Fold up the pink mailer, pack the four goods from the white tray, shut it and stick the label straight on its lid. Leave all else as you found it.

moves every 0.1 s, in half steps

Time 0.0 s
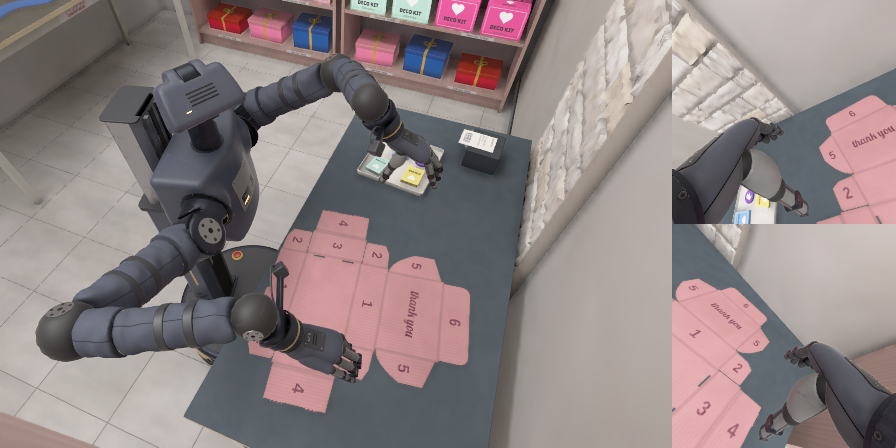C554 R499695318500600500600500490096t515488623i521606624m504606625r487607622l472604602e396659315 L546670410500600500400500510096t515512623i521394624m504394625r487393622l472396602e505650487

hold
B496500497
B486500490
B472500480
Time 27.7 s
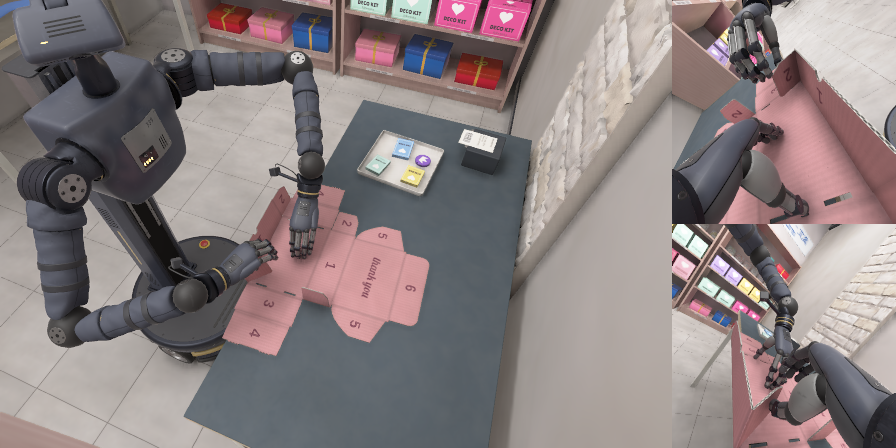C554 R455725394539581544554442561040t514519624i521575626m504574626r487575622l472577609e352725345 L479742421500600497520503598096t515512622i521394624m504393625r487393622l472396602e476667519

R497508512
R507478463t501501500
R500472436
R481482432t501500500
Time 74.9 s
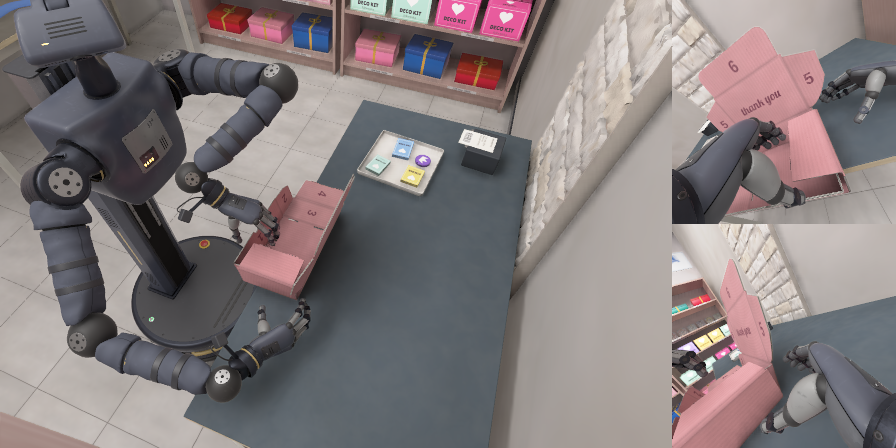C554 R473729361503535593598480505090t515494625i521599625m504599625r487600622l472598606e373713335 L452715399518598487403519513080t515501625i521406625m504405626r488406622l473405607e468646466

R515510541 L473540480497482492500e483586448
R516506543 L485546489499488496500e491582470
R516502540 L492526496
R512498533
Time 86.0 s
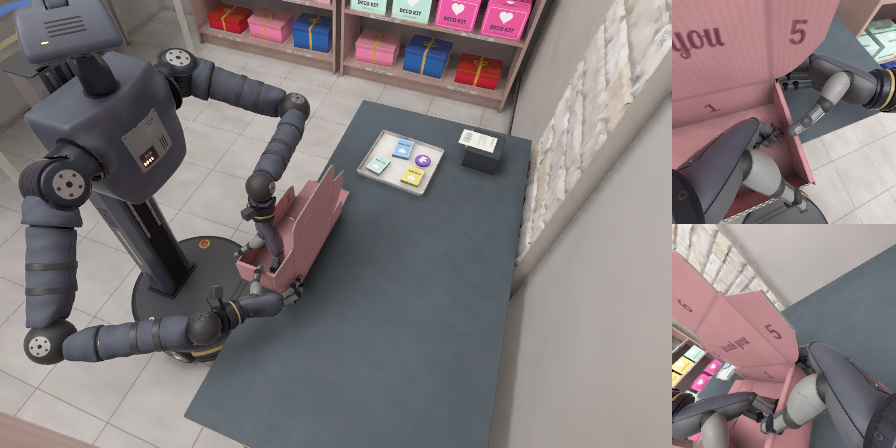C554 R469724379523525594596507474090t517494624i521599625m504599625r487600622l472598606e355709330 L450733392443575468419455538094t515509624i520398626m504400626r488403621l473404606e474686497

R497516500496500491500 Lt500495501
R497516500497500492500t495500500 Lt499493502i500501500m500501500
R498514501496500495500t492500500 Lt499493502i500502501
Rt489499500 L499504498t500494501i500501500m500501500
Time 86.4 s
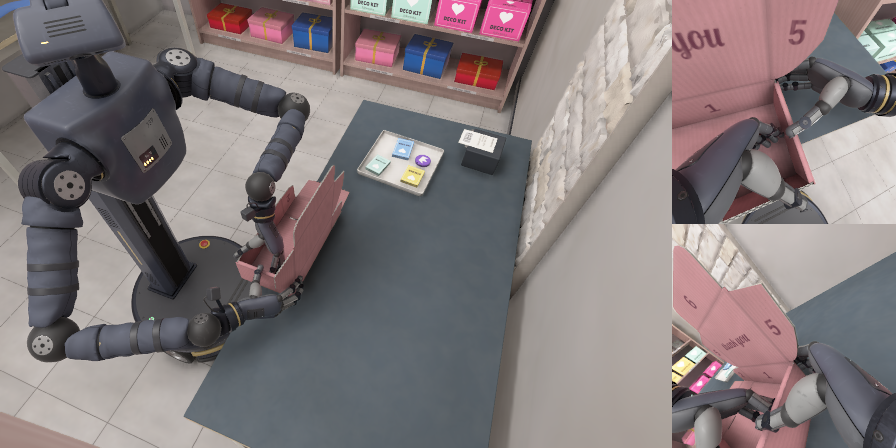C554 R469725379525525594597502474090t524495625i521600625m504599625r487600622l472598606e354711331 L450733392443575468419455538093t515508624i520399626m504400625r488403621l473404606e474686496

Rt486499500 Lt500495501i501500500
Rt485500499 Lt500496501m500499500
Rt483500499 Li501499500
Rt482501498 Lt499497501
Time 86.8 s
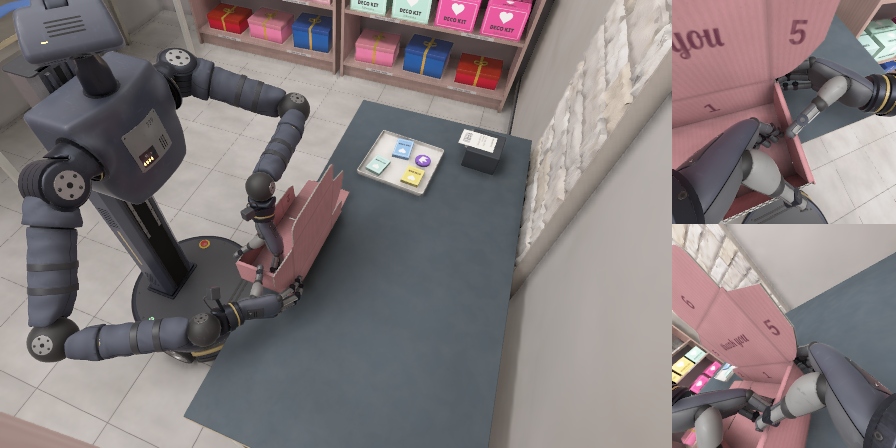C554 R469725379525525593597502474090t523494625i521599625m504599625r487600622l472598606e354711331 L450733392443575468419455538093t516507624i521398625m504400626r488403621l473404606e474686497

Rt490501500i500497501m500499500r500493500l500496502
Rt492505501i500494501m500497500
Rt493507501i500493501 Lt499494501i500501500m500501500
Rt492506501i500495501r500499500 Lt500492502i500502501
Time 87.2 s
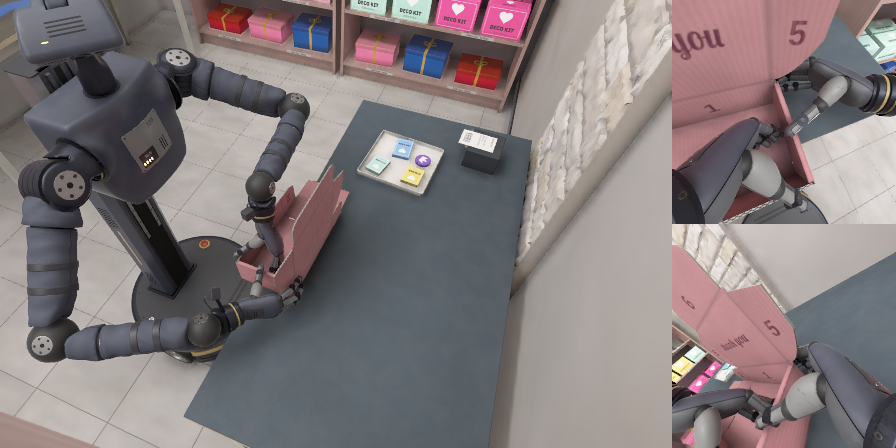C554 R469726379525526593597502474086t524496626i521597625m504597625r487595622l472594607e354711331 L450733392443575468419455538094t516508624i521399626m504400626r488403621l473404606e474686496

R498514501i500496501r500499500
R498518501t491503500l500499500 Li501501500
R498522501t491501500i500497500 Lt499496501i501500500m500499500
R498522501t489499500 Lt499497501i501499500
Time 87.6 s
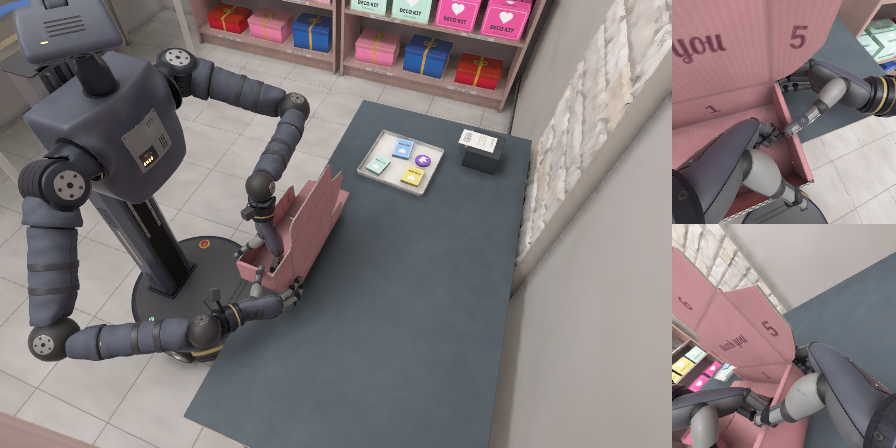C554 R469726379525525593597501474084t527498625i522597626m504597625r487595622l473593608e354712332 L450733392443575468419455538092t516507625i520399626m504400626r488403621l472403606e474686497

R500520503i499499500 Lt499498501
Rt486498500 Li500499500
Lt499495501
Rm500501500 Lt499495501i501500500m500501500
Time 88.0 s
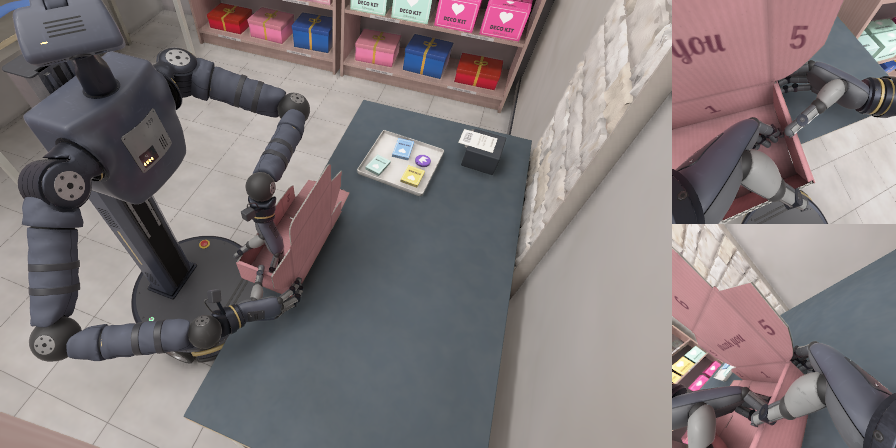C554 R469727379525525594597502474085t530496625i521596626m504596625r487594622l472593607e354712332 L450733392443575468419455538093t516507624i520399626m504400626r488403621l472403606e474686497

R498510504 Lt499496501
R500496503
R501482502t485500500 L500504500t499498501i500499500m500499500
R505472496i500501500m500501500r500505500l500507497 L502498506t499498501
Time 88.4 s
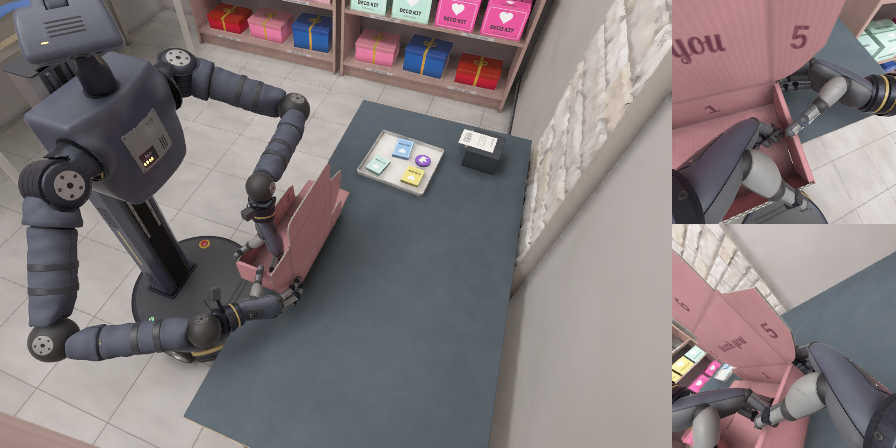C554 R469726379525526593597502474086t525496625i521596626m504597625r487594622l472593607e354711331 L450733392443575468419455538092t516507624i521399626m504400626r488403621l472403606e474686497

R509470491e507480485 L505494511t499498501i500498500
R507478493i500502500 L504496509t499494501i500501500m500501500
Rt499498499i500502500m500502500l500501500 Lt498493501
Lt498501500i500501500m500499500r500495500l500495498
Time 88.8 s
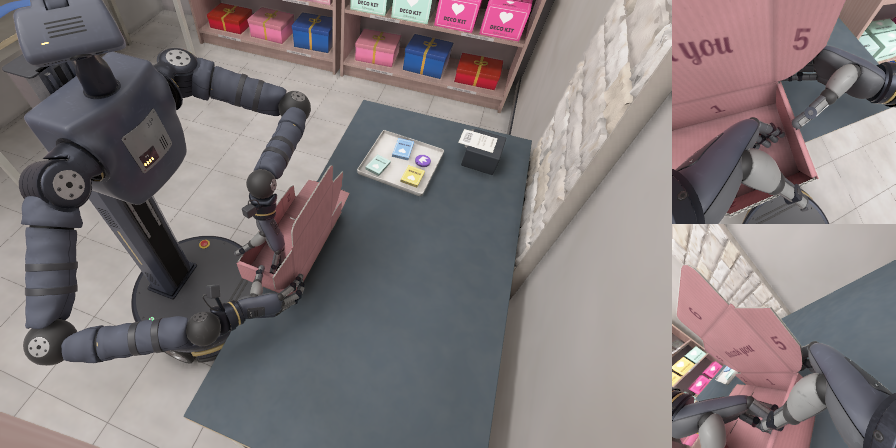C554 R470721378525526593597501474088t515496625i521598626m504598625r487599622l472600605e355708329 L451732393443575468419455538091t517507624i521399626m504400626r488403621l472403606e474686498

Rm500501500 Li500499500
Lt497502499i500499500
hold
hold
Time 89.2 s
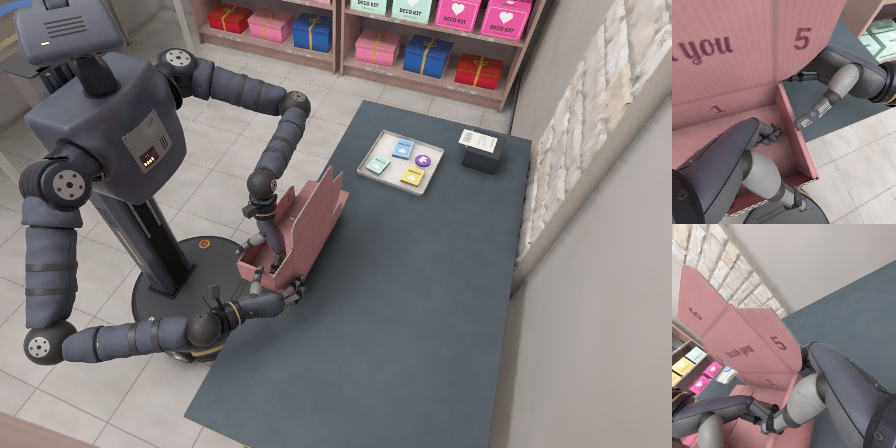C554 R470721378525526593597501474090t515494624i521599626m504599625r487599622l472599605e355708329 L451733393443576468419455538093t514507624i521398626m504399626r488398621l472399604e474686498

R500500500 L500500500t501500500
hold
hold
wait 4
R500498500 L500498500
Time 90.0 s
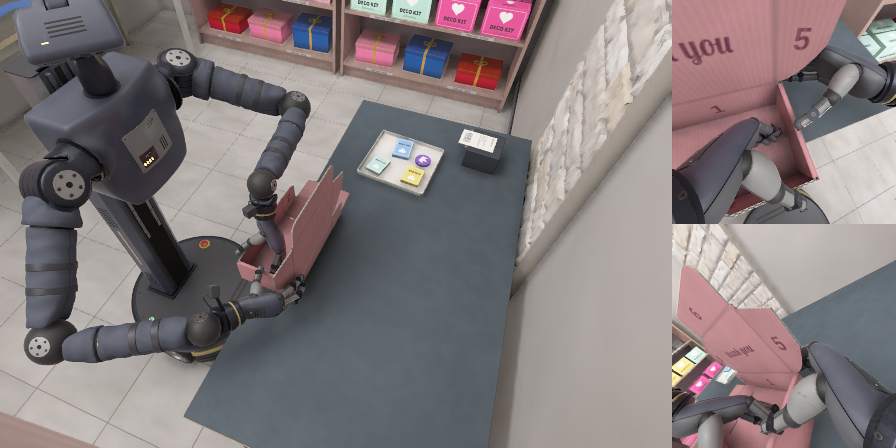C554 R470721378525526593597501474090t515494624i521599626m504599625r487599622l472599605e355708329 L451733393443576468419455538093t515507624i521399626m504399626r488398621l472399604e474686498

hold
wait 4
R497500500 L497498500
hold
hold
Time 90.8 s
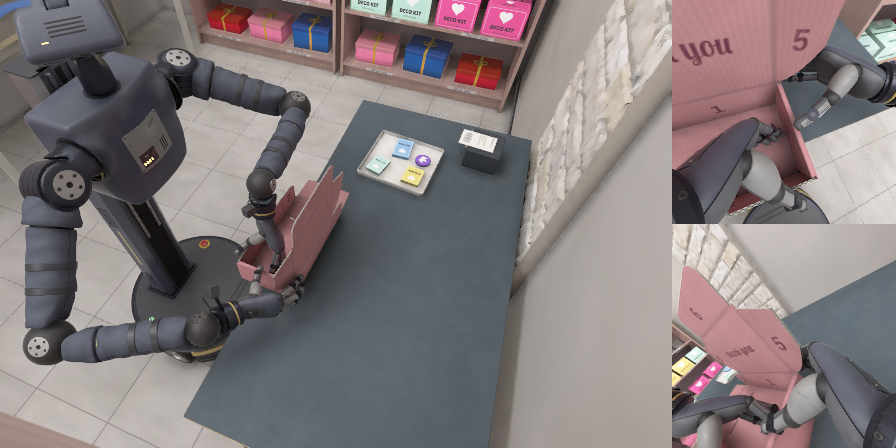C554 R470721378525526593597501474090t515494624i521599626m504599625r487599622l472599605e355708329 L451732393443576468419455538093t515507624i521399626m504399626r488398621l472399604e474686498

hold
R496498488497498502500 L513466518501504492500t500493501i500503500m500504500r500506500l500504502
R492494476494498502500 L527438535503508483500l500505503
R489492471493500500500 L540446535505514472500t500495500i500503500m500504500r500506500l500502501
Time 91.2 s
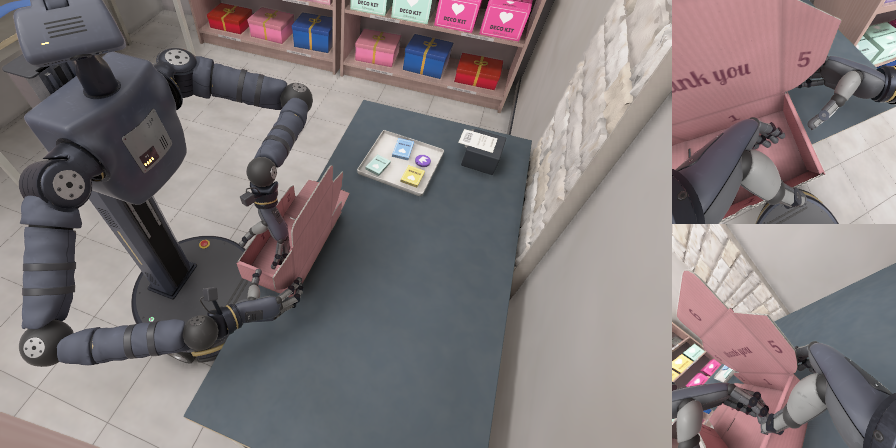C554 R469720374524529593597501475090t515494624i521599626m504599625r487599622l472599605e354706328 L455724398449581471417462541084t515502625i521402626m504402626r488403621l472402606e475681501

R488494469491500501500 L547470530507518463500i500503500m500504500l500502501
R489494468492498503500 L549488527510520459500i500503500
R489492468492500503500 L545504532510522459500t500497500i500501500m500501500
R490490473491500501500 L536530543508522457500t500489501i500503500m500502500e501484529
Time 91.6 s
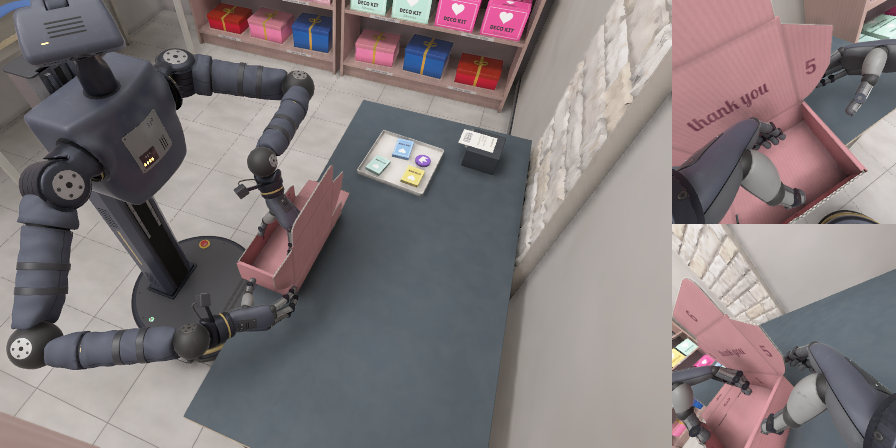C554 R466719368523534591597501475090t515494624i521599626m504599625r487599622l472599605e352702326 L465723404470594482416482551080t515500624i521405626m504405625r488405621l472404607e477673505

R491486474491498501500 L526554553508520457500t499500500i500501500m500501500
R491480477490498503500 L520574548507518465500t500503500
R492476479490500503500 L514582537506514474500
R496472484488498501500 L507560520
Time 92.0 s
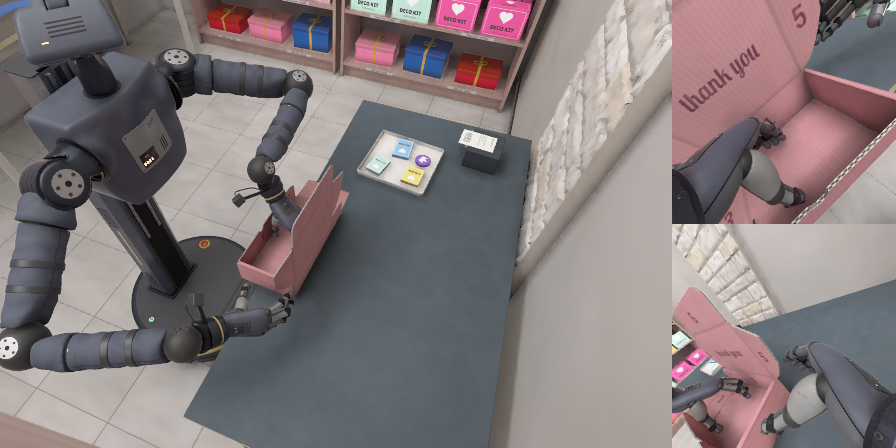C554 R465715363522542588597501476090t515494624i521599626m504599625r487599622l472599605e350697323 L471737414494599490421501561078t515500625i521406626m504406625r488405621l472404607e475678512

R496470488488498501500 L500534507502502496500
R495468489490498503500 L501522502
R496470491490500503500 L498520501m500499500
R498482494 L498522501
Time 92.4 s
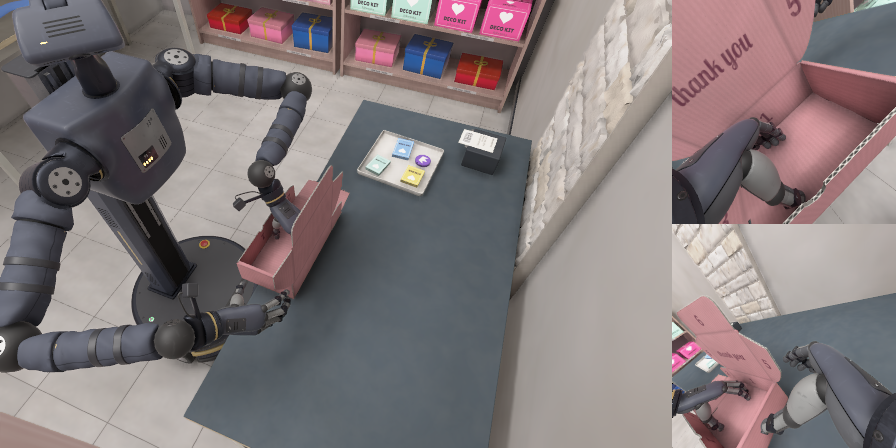C554 R463708360521550584597500476090t515494624i521599626m504599625r487599622l472599605e350691320 L471741415496599491422503562079t515501624i521406626m504407625r488405621l472404607e475680512

R502494499498500501500
R504502499
Lt500499500m500498501
Lm500497501
hold
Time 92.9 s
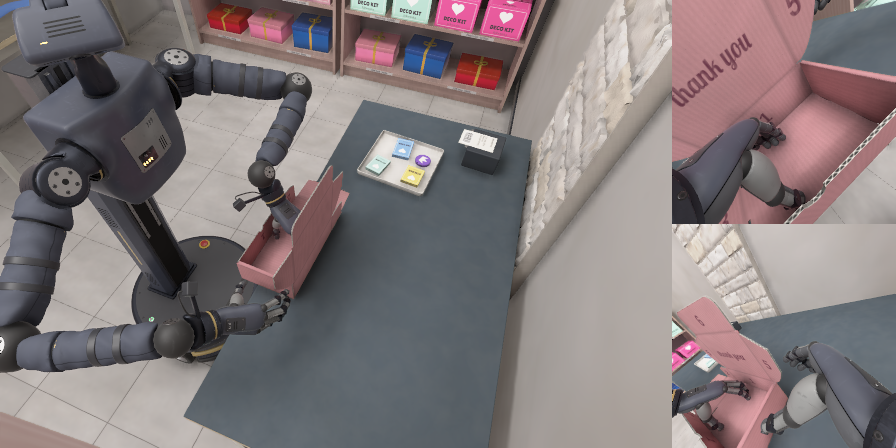C554 R463708360520550584597500477090t515494624i521599626m504599625r487599622l472599605e350691320 L471741415496599491422503562080t515502624i521406626m504407625r488405621l472404607e475680512

R504500499 Lt500498500m501496501
R506500498
hold
L497520502498500501500m501496501
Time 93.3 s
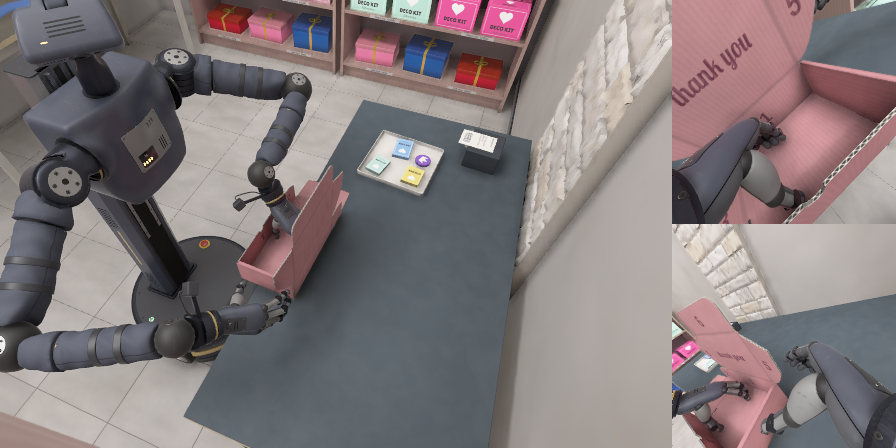C554 R464708360520550584597500477090t515494624i521599626m504599625r487599622l472599605e351691320 L471741415496599491422503562080t515501624i521406626m504407625r488405621l472404607e475680512

hold
Lt501498501m501496501
R504502502
R507502510 Lt501498501
R509502513 L498522501m500496501
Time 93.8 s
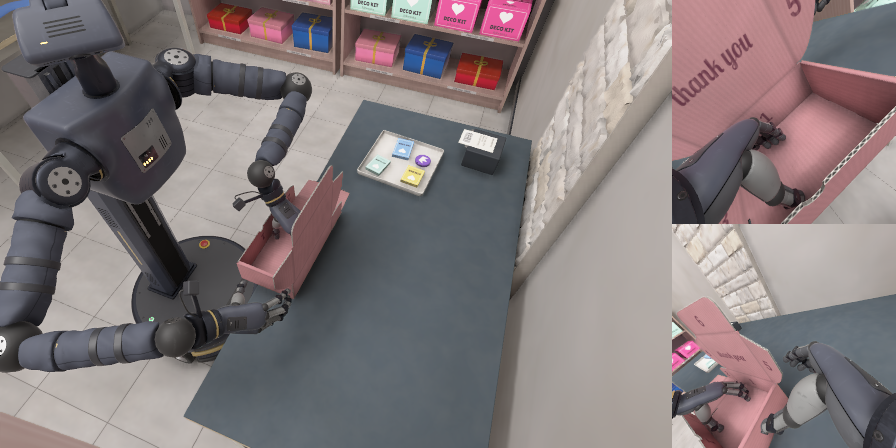C554 R464708360520550584597500477090t515494624i521599626m504599625r487599622l472599605e351691320 L471741415496599490422503562080t515501624i521406626m504405625r488405621l472404607e475680512

R511502515
R496502515500496500500
R471502518500494500500
R456502522500494500500e463472493 Lt501496501m500499500
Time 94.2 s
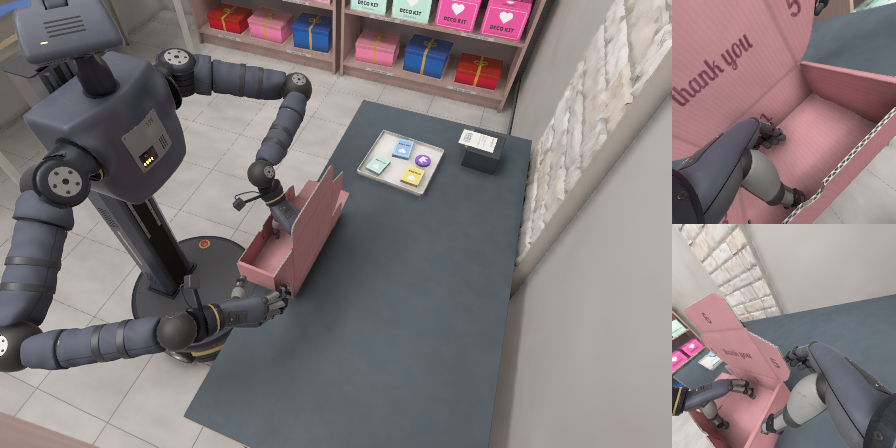C554 R462708365519550585598500479090t515494624i521599626m504599625r487599622l472599605e350691320 L471741415496599490422503562080t514501624i521406626m504406625r488405621l472404607e475680512

R454500528e461468494 Lt501492501i500502500m500502500
R463500537 Lt501488501i500504500m500503500
R471500545501502502500 Lt501487501
R486502552500506503500 L500522503
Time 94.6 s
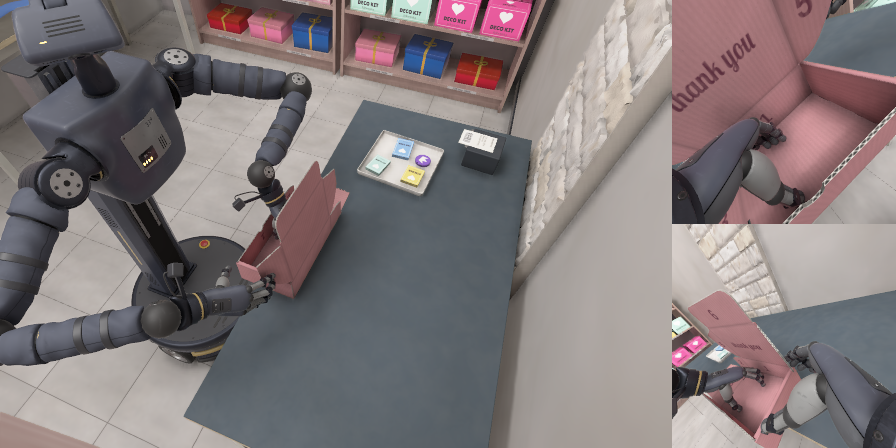C554 R453708372519550585598500479091t515494624i519602625m504599625r487599622l472599605e342684319 L471741415496599491422503562078t514501625i521409626m503405625r488405621l472404607e475680512

R499502557498512501500i502497501 Lt501489500
R513502555500516500500i503496501 Lt501492500i500499500
R519500550502518499500 Lt501494500i500498500m501503500
R524500547502518499500 Lt501496501m501502501
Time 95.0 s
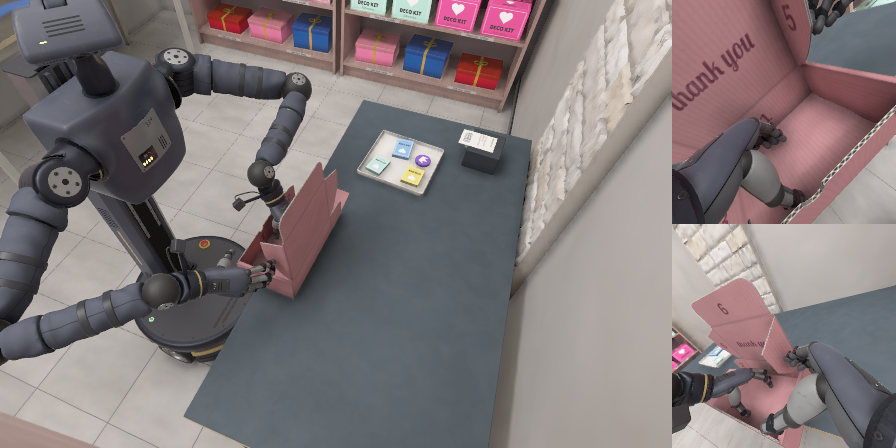C554 R454708383528550582595500467091t515494624i520600625m504599625r487599622l472599605e344684318 L471741415496599491422503562079t514501624i521409626m504405625r488405621l472404607e475680512

R530502545500524500500i502497500 Lt501496501
R539500541500530500500e542606541 Lt501497501i500499500m500501501
R546500533500534500500e551614554
R549502527500536500500e559602561
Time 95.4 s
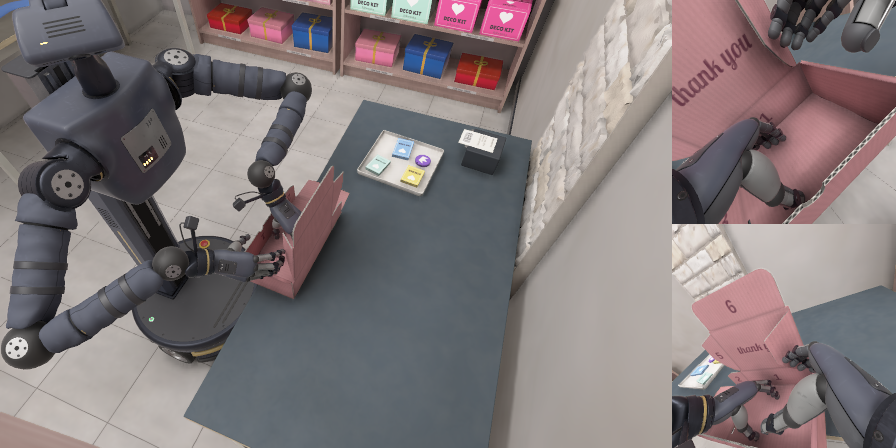C554 R461708391544550574586500449089t515494624i522597625m504599625r487599622l472599605e352704326 L471741415496599491422503562079t514501624i521407626m504406625r488405621l472404607e475680512

R553500519500532500500i501501500 Lt501498500
R554500510500524500500i500502500
R540500504500512500500
Ri500503500 Li500499500
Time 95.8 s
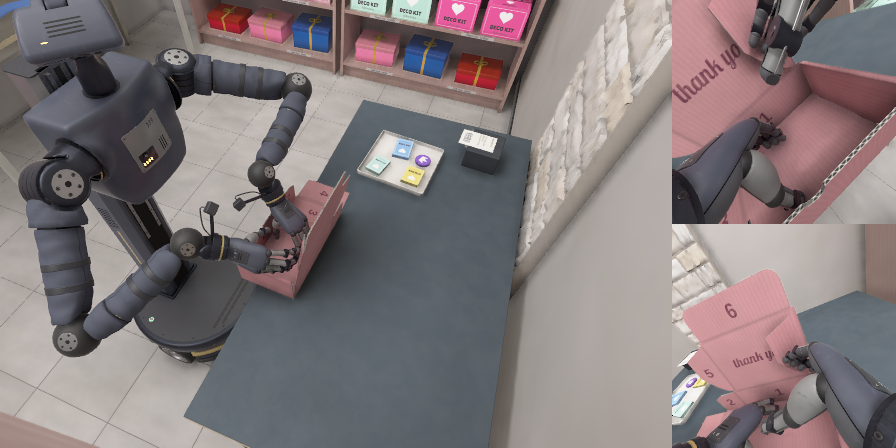C554 R470708394556550566576500435089t515494624i522597626m504599625r487599622l472599605e364716336 L471741415496599490422503562080t515502624i521407626m504406625r488405621l472404607e475680512

R506502498500502500500
R503502498i500504500
hold
Ri500504499
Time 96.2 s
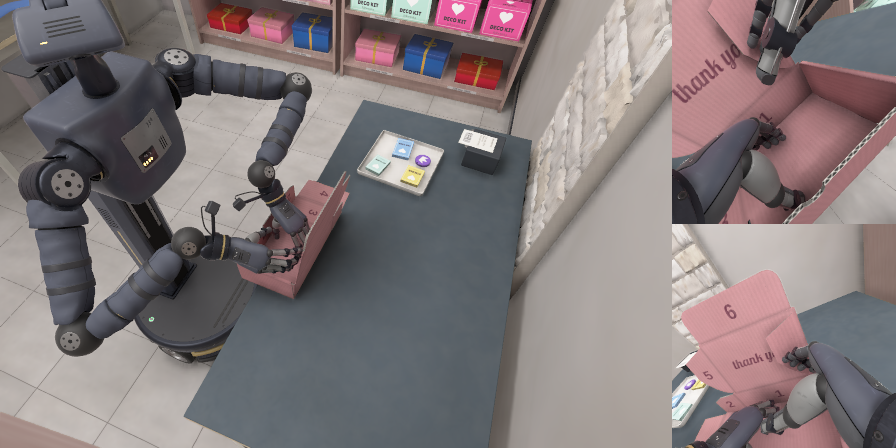C554 R471708394557550565575500434090t515494624i522598626m504599625r487599622l472599605e364717336 L471741415496599490422503562080t515502624i521406626m504406625r488405621l472404607e475680512

Ri500504499
R499502498500498500500
R469502491500486500500i499504498
R436502482500472500500
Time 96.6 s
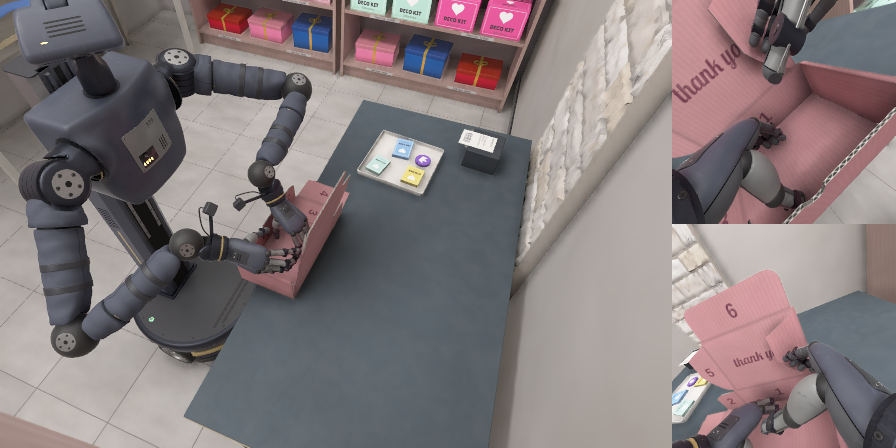C554 R468708393555550567578499437091t515494624i522600626m504599625r487599622l472599605e360714334 L471741415496599490422503562080t515502624i521406626m504406625r488405621l472404607e475680512

R431502469501466502500
R445502458501464502500i500501500 L497520502
R466502453501472502500i500499500e449374446 L498508504e500498500
R482500454500480500500i500497501 L496494505e502488499
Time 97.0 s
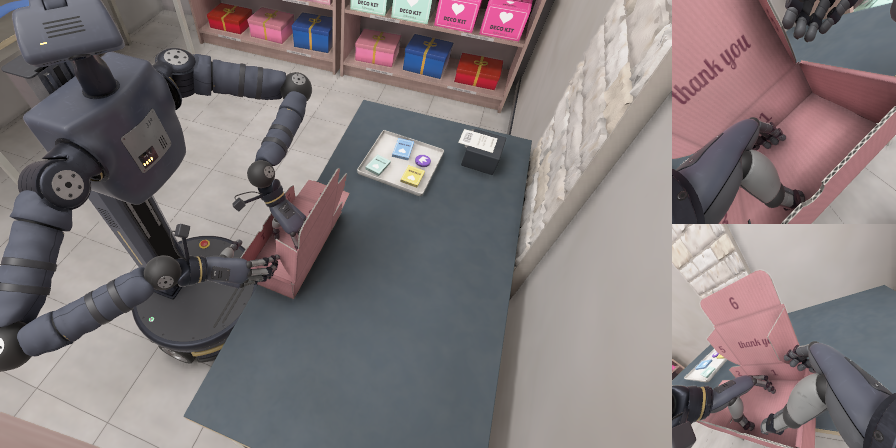C554 R456708387538550577590500456092t515494624i521602624m504599625r487599622l472599605e345690320 L471741415496599491422503562080t514501624i521406626m504405625r488405621l472404607e475679512

R487500455500484500500 L497482502m500501500
R486500456500486500500 L496470501t500501500i500499499
R484500477490488503500 L496474501
R483506507476490508500
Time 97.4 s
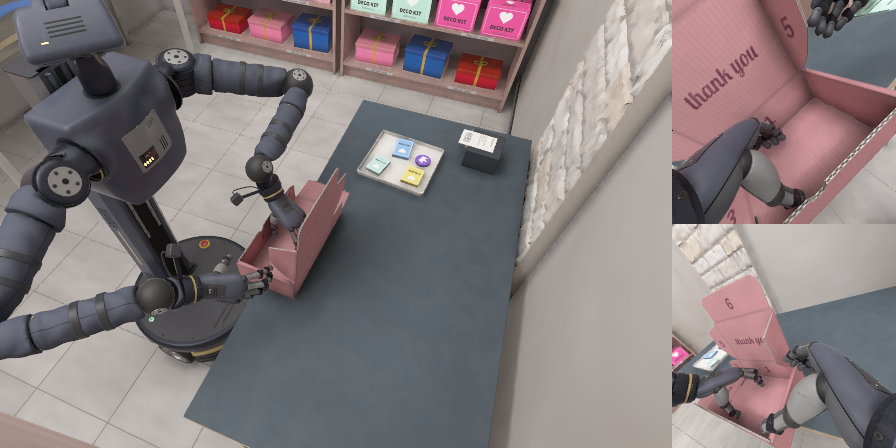C554 R452708377528553580594500467090t515494624i521600625m504599625r487599622l472599605e341678317 L470737415496599490422503562079t515500624i521406625m504406625r488405621l472404607e475677513

R483510524467490509500
R484512529464490509500
R484512529464490509500
R483510527465492510500 L500500500
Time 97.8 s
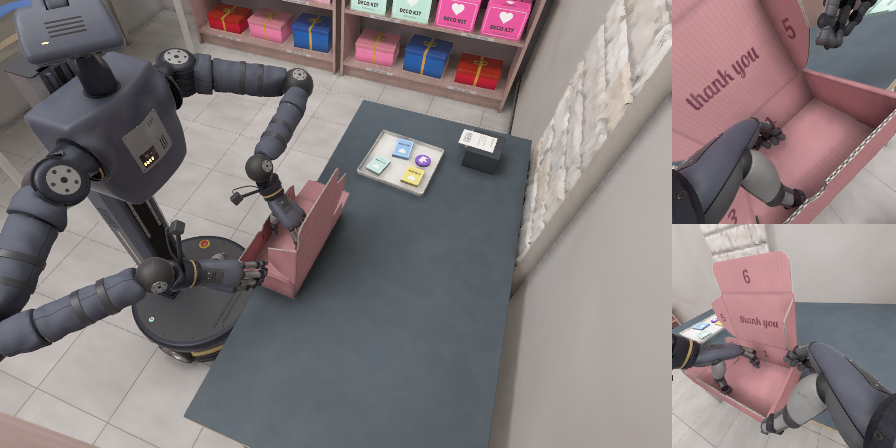C554 R448711382520571568596498474090t515494624i521599625m504599625r487599622l472599605e345680317 L470737415496599490422503562080t515501624i521406625m504406625r488405621l472404607e475677513

R481512528465492510500
R482512530464490509500
R482512530464490509500
R483512527465492510500
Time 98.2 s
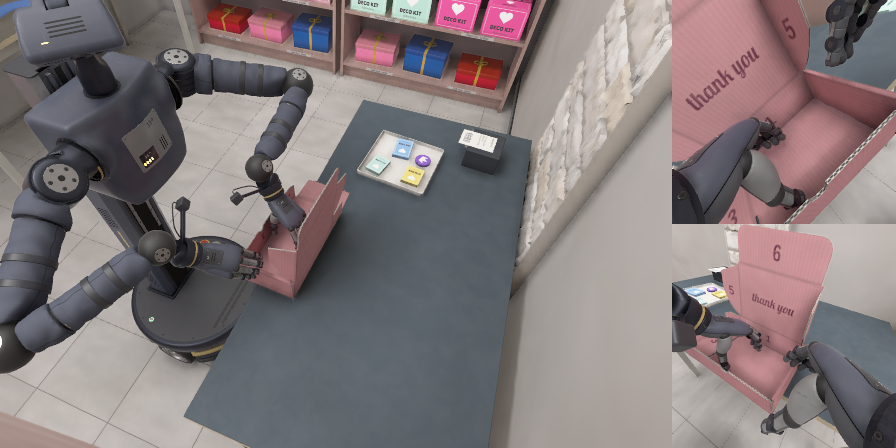C554 R443715388510589544598499481090t515494624i521599625m504599625r487599622l472599605e354685318 L470737415496599490422503562080t515501624i521406625m504406625r488405621l472404607e475677513

R487508519476494508500
R496504508488496504500
hold
R500500500500500500500
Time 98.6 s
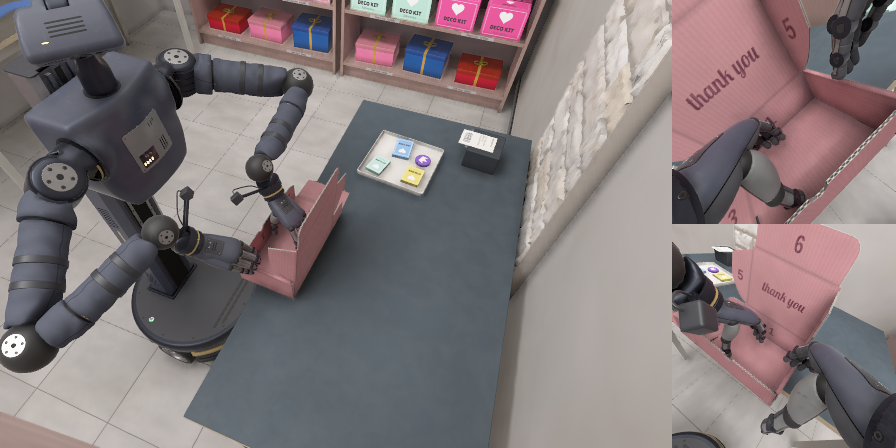C554 R442716390505594533599500484090t515494624i521599625m504599625r487599622l472599605e361687319 L470737415496599490422503562080t515501624i521406625m504406625r488405621l472404607e475677513

Rt500502500i500498500m500498500r500498500l500499501 Lt500497500i500503500m500502500r500502500l500501501
R514502529491500501500t500503501m500499500r500496500l500496502 L512484523495498506500t500494500i500507500m500505500r500506500l500504502
R535504569478500501500t500516502i500492501m500496500 L528464556487496517500t500494500m500505500
R551502591471498501500t500504500i500497500m500496500 L539454578482496523500t500495500i500505500m500505500r500506500
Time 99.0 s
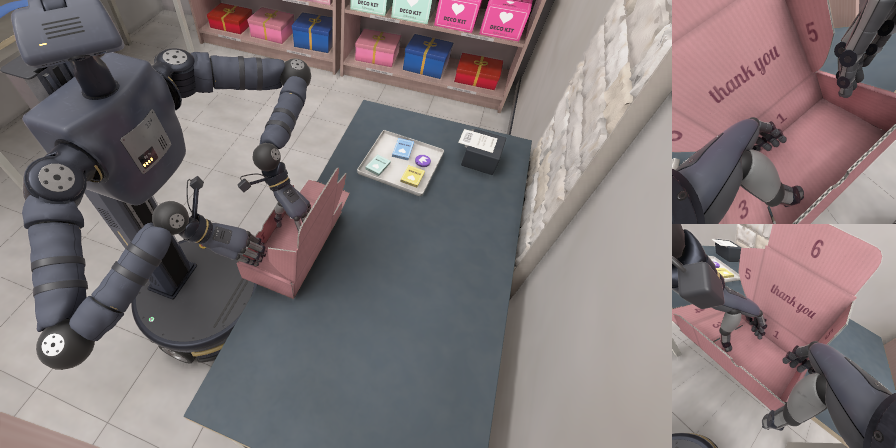C554 R445717396505596527599499484083t515499625i521596626m504598625r487596622l472596607e374693323 L472733420490599486421501561070t515496624i521411625m504410625r488410621l472407608e474675522

R559502593468498501500t500513501i500493501m500496500 L541452584480494524500t500494500i500504500m500501500r500503500l500504501e463466620
R570506556476500500500t500493499i500501500m500499500 L539450581480494524500t500499500i500501500m500501500r500501500l500502501e456462613
R582510508488500501500t500495499e562492534 L536454577480496524500t500499500m500502500l500501500
R572536483e514500509 L535468573478498524500t500501500
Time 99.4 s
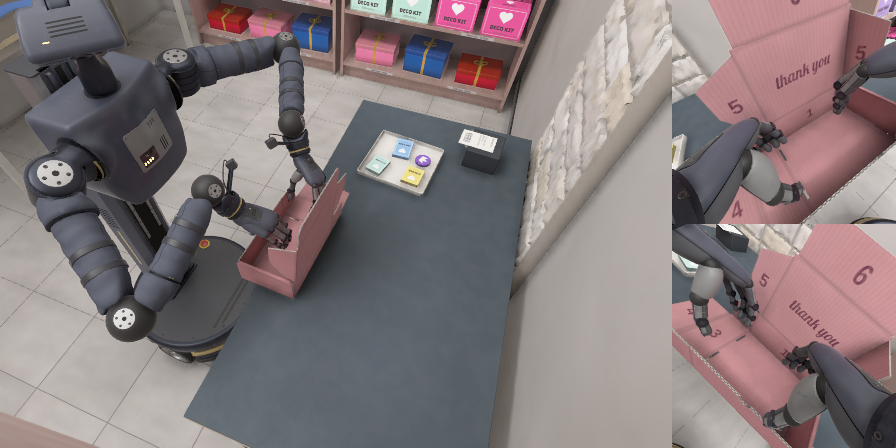C554 R463719407504599510599498485079t515500625i521594626m504595625r487595622l472595607e399696337 L481721440472591469419495558064t515492624i521414625m504413625r488413621l473413610e464667547

R547566483e487520502 L539482571475498523500
R523592491e472536503 L540496570475498523500r500501500
R509598496e466540505 L541502567474498522500l499498499
R502578499e474532504 L541508560474498522500
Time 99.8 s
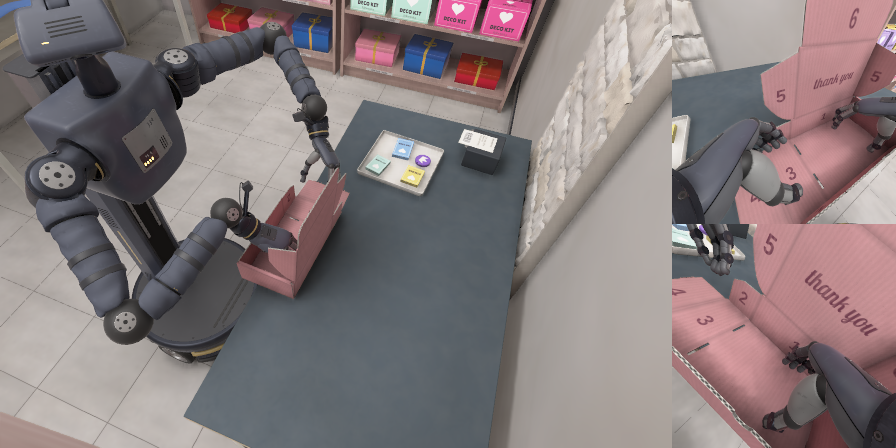C554 R467738405503599510599498485080t515499625i521594626m504595625r487595622l472595607e395702338 L490720454459577451419493558064t515493624i521414625m504414625r488413621l473415610e453667560

R499548498 L542516551474500522500
R499528498 L545524539474504522500l500497499
R499522498 L547532528474504522500l500497499
R499524498 L534526513481504514500
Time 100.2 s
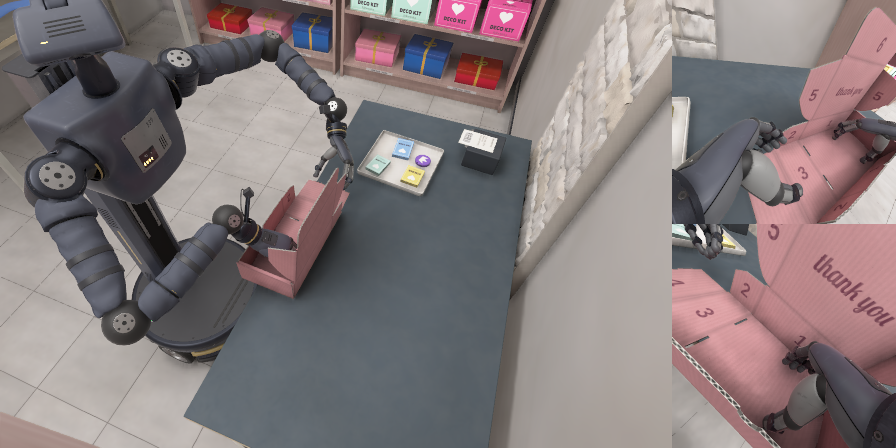C554 R468741405504599510599497485081t515498624i521594626m504593625r487595622l472595607e393705338 L499725462447559439421492561064t515493624i521414625m504414625r488413621l474416611e451674561

L514512502492502506500
R496524498t501502500 Ll499498499
R494524499500500500500t501503500m501502501
Rm501502501 L502500499
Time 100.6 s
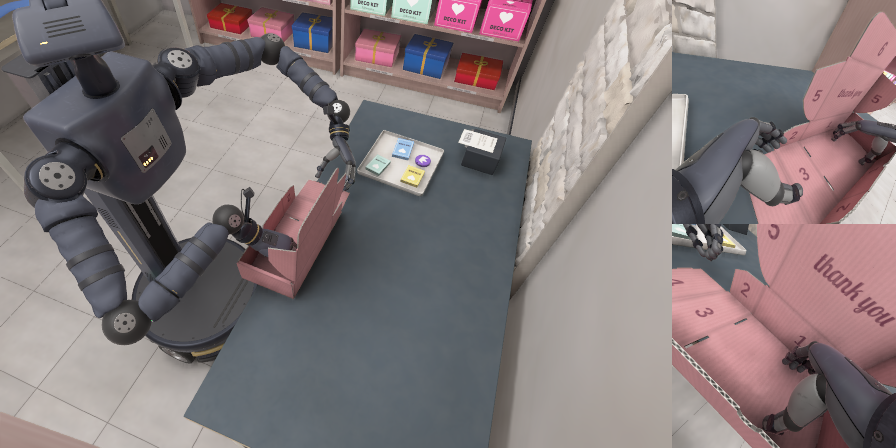C554 R468741405504599510599497485081t515498624i521594626m504594625r487595622l472595607e394705339 L499725462446557438421492561064t515493624i521414625m504414625r488413621l474418611e452676560

Rt501504501 Ll499496499
Rm501502501
hold
Rm501502502 L505502496
Rt501504501
Rm501503502
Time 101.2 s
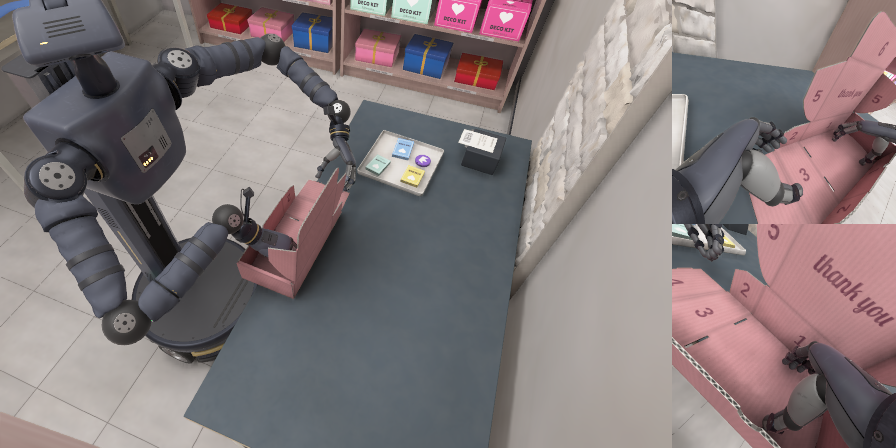C554 R468741405505599510599497485081t515498624i521594626m504594625r487595622l472595607e394705339 L500725462446557438421492561064t515493624i521414625m504414625r488413621l473416611e452676560

Rt501505501
hold
L512502496
L542506482498500501500
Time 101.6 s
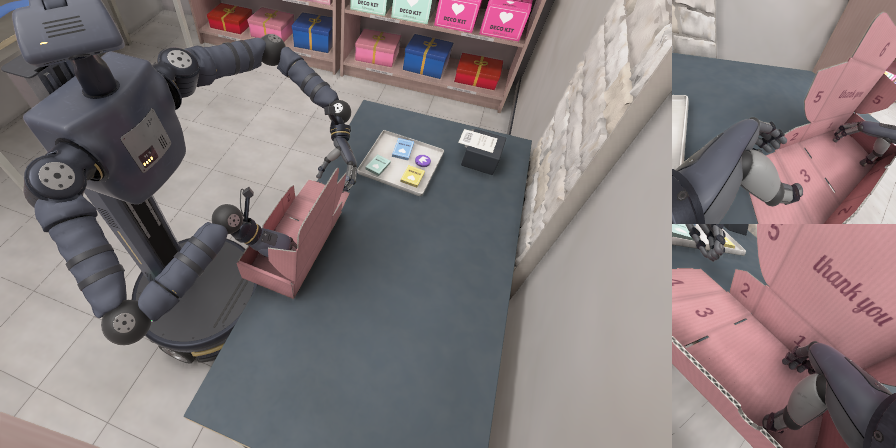C554 R467741405505599510599497485080t515499624i521594626m504594626r487595622l472595607e393705339 L501725461446557438421492561064t515493624i521414625m504414625r488413621l473416611e452676559

Rt501505501 L556514465
Ri500501500m500503500 L536524444
Rt500506501i501500500m500501500 L501526443
Rt500510501i500497500m500499500 L464518467
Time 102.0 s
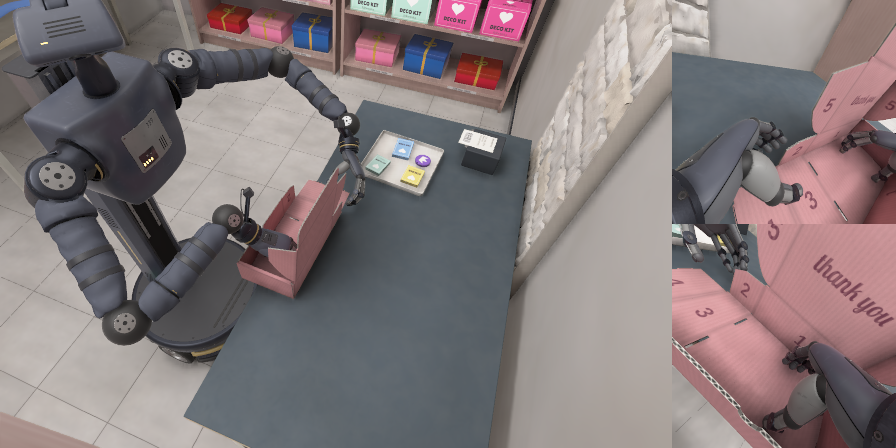C554 R468741405505599510599497485081t515498624i521594626m504594625r487595622l472595607e394705339 L506729451446557438422492562064t515493624i521414625m504414625r488413621l473416611e459681550

Rt501514501i500495501m500498500 L440510492e481488528
L427502501e475480538
Rt501512501i500498500 L425498492
L428500473501496502500i501501501
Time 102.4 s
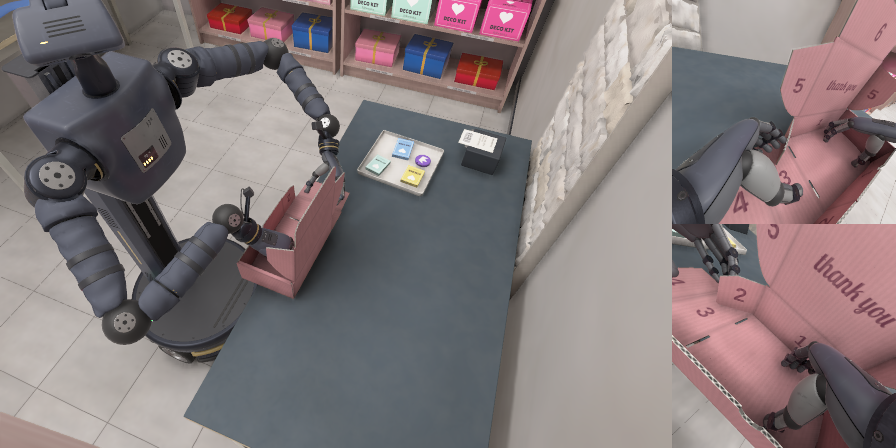C554 R467741405504599510599498485078t514499625i521590626m503595625r487595622l472595607e394705339 L490729449447557437421492561064t515493624i521412625m504414625r488413621l473416611e454678557

L442500461501492502500i501502501
Rt501509501i500501500 L464502464500492500500
Rt501507501i500502500m501498501 L486502473499492498500
Rt501506501i500503500 L495502479500492500500i500502500
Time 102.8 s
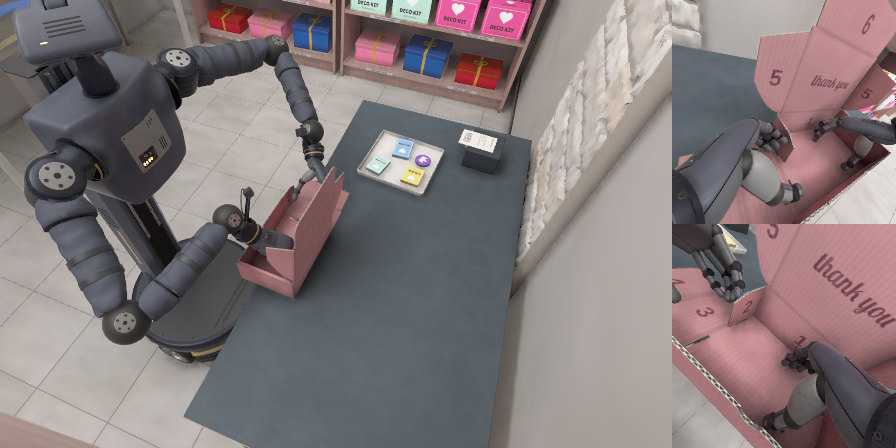C554 R467741405504599510599498485079t515499625i521591626m504594625r487595622l472595607e394705339 L483729443451557434417493555063t515493624i521414626m504414625r488413621l473416611e455675557

L493502480500492500500
Rt501508501 L492502476499492498500
Rt501510501i500498500 L489502471499492498500l500497499
Rt501513501i500497500m500497500 L492500479500492500500i500499499
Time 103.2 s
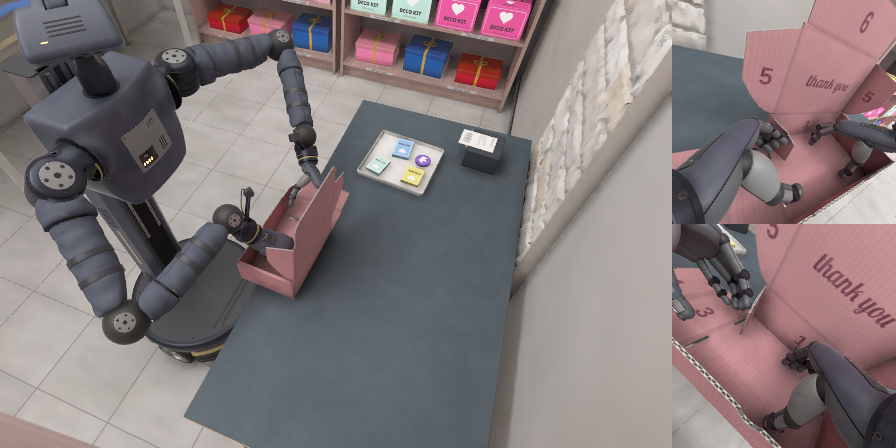C554 R468741405504599510599497485079t515499625i521591626m504594625r487595622l472595607e394705339 L480729437456557430414494550063t515493624i521416626m504414625r488413621l474416611e460669553

L496496484496492501500e532436462
Rt501512501e490506500 L500500483497488500500i500498500e517472476
Rt500509501i500501500m500498501 L500508483502486499500e514488478
Rt501508501i500502500 L502510482503486498500e516488474
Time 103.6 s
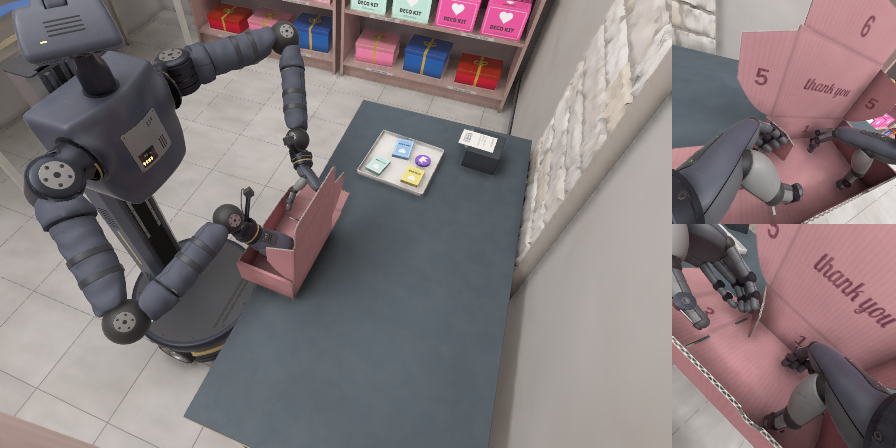C554 R467741405504599510599498485078t514499625i521590626m503595625r487595622l472595607e394704339 L480729434463556426409496542063t515493624i521415625m504414625r488413621l474416611e465659546

Rt501506501 L500506480502486499500i501498500e516486474
Ri500502500 L501506474499482498500e520486463
Rt501507501i500501500 L503506463496474495500e529488442
Rt501510501i500499500 L507506458497468492500e531498433
